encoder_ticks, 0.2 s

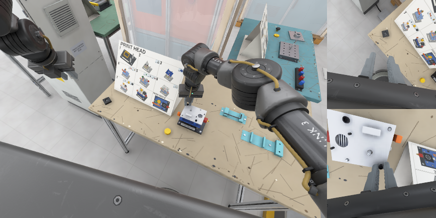R joints 82 -15 -112 36 -72 10 131, 603 10 963, 1 0 -100, -22 97 0, 13. L joints 139 68 -132 133 -79 -8 -8, 437 464 1194, 36 15 -92, 39 -92 0, 27. Torso joints 891. Base. Head 14 55. Camera 121 19 1575, 55 14 -82, 25 -97 0
2977,1878,778,2452,1234,2167,3537,13,3630,2823,543,3557,1149,1961,1961,27,891,0,0,2048,2212,2675

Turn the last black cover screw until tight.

3001,1875,695,2490,1282,2238,3252,13,3629,2823,543,3557,1149,1961,1961,27,891,0,0,2048,2212,2675
